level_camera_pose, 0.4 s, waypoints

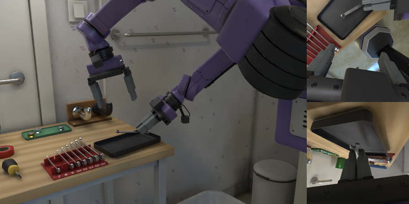R -44 335 965, -76 64 -11, 36 28 -89, 7. L -109 211 868, 27 96 4, 95 -26 -19, 94. Camera 391, 0 25 97, 100 1 0
R489584491424564489536528411007 L473553467527596504595474481094

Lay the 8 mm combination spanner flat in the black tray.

R490587492434575490521505402000 L473553467527596504595474482094
